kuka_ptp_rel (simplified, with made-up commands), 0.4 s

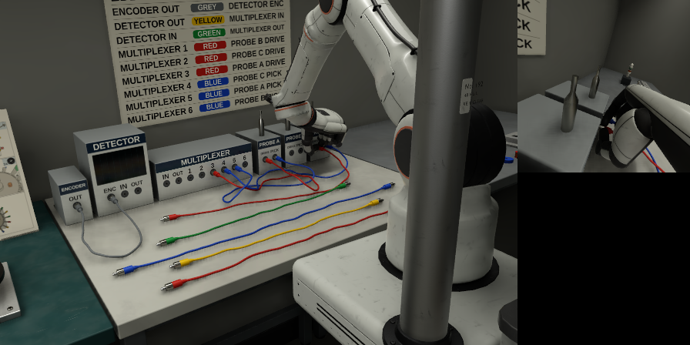R joints 11 48 86 -98 49 133, 788 -301 39, 39 -22 -90, 7 -96 27, 0, tips 22 51 154, 26 77 157, 9 64 89, -15 61 79, -32 59 72. Torso joints 542. Base. Camera -376 525 482, 83 -44 -34, -48 -88 -4

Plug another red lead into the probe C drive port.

PTP_REL {A1 0.35, A2 0.20, A3 -0.63, A4 0.33, A5 -0.26, A6 -0.60}
GRIP(0.5)
SET_thumb({thumb_x -0.9, thumb_y 0.6, thumb_z -0.2})
